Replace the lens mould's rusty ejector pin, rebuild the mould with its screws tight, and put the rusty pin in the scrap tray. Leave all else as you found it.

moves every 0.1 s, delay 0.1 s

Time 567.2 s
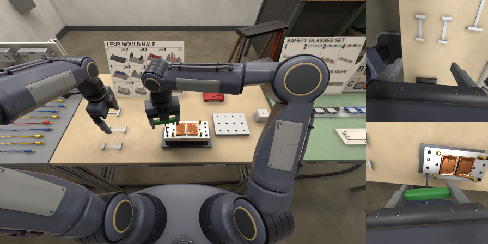C554 R482625334500600500600500497083e556553314 L429623339500600500500500600106e419537266 E500555

R501501499500562500500
R501501499500562500500
R501501499500562500500e493491488
R501501499500562500500
R501501499500562500500
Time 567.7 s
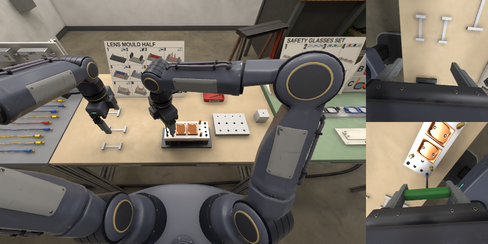C554 R482625334499600500552500415083e553548308 L429623339500600500500500600106e419537266 E500555

R501501499500561500500
R500501499500563499500
R500501499500562499500
R501501498500561500500
R501501498501562500500
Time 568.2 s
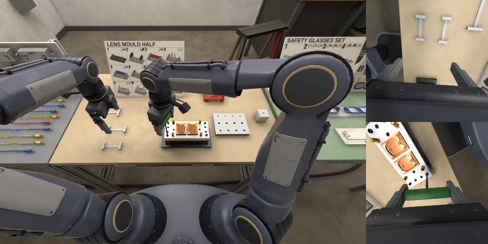C554 R482625334500600500439500421083e548543300 L429623339500600500500500600106e420537266 E500555

R501501498500562500500
R500501499500561500500
R500501499500563500500
R500501499500562500500
R501501499500563500500
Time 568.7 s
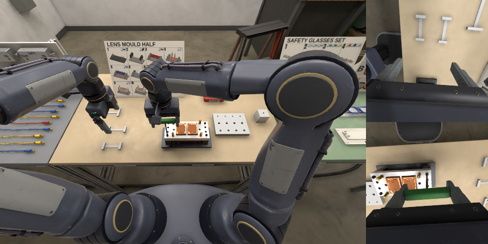C554 R482625334500600500402500519083e543540293 L429623339500600500500500600106e420537266 E500555

R501501499500562501500e492496492
R500501499500562500500
R500501499500561500500
R500501499500562500500
R501501499501557500500
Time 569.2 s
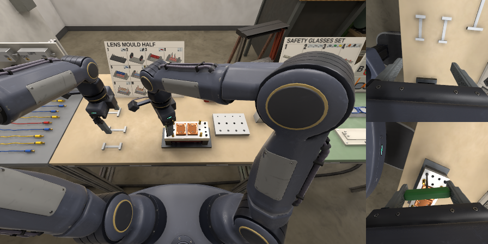C554 R482625334500600500471500596083e538538288 L429623339500600500500500600106e420537266 E500555

R500501499501538500500
R500501499500515500500
hold
hold
R501498499
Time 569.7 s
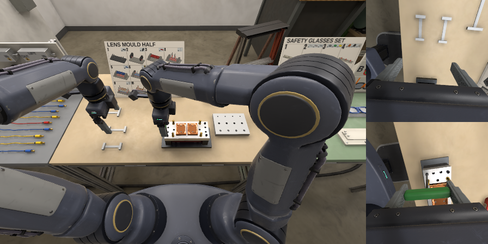C554 R481625334500600500504500600083e536538286 L429623339500600500500500600106e420537266 E500555

R501495499501497501500
R501495499500477501500
R501497498500454500500
R501499498500441500500
R501499498500440500500
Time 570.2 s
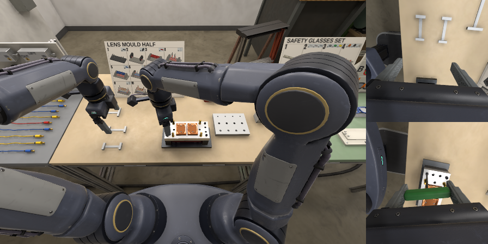C554 R481624334500600500463500593083e538538287 L429623339500600500500500600106e420537266 E500555

R501499499500438500500
R501499499500438500500
R501499499500439500500
R501499499500439500500
R501500499500439500500
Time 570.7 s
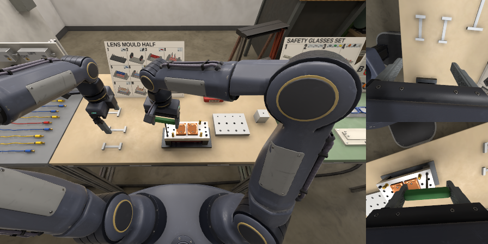C554 R482624334500600500400500497083e544540294 L429623339500600500500500600106e420537266 E500555

R501500499500439500500
R502500499500439500500
R502499499500438500500e511508515
R501499499500438500500
R501499499500440500500
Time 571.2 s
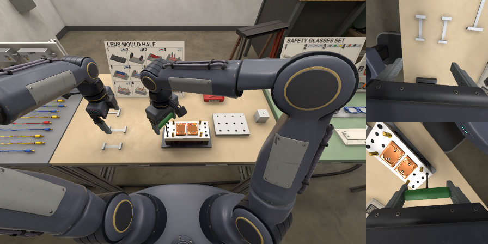C554 R482624334500600500447500415083e548542299 L429623339500600500500500600106e420537266 E500555

R501499499500438500500
R501500499500439500500
R501500500500438500500
R500499500500438500500
R500499499500438500500
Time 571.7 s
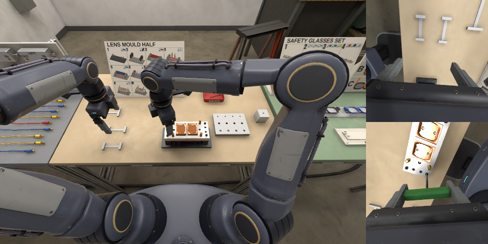C554 R482624334500600500561500420083e553548307 L429623339500600500500500600106e419537266 E500555

R500500499500438500500
R501500499500438501500e508515516
R501499499500440500500
R500499499500439500500
R500499499500443500500
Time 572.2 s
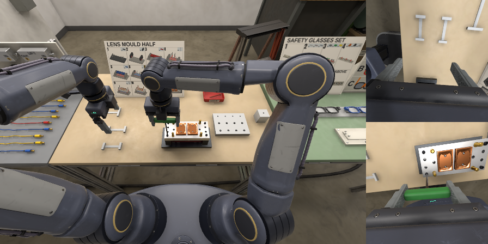C554 R482623334500600500598500517083e557554314 L429623339500600500500500600106e419537266 E500555

R500501499500462501500
R501502499
R501502499500497500500
R501502499
R500503499
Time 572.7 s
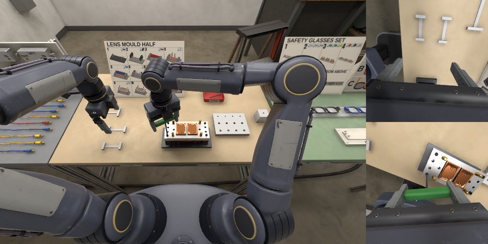C554 R482624334500600500587500550083e558557317 L429623339500600500500500600106e420537266 E500555

R501503499501504500500
R501501499500525500500
R501502499500547500500
R501502499500559500500e495488489
R501502499501561500500
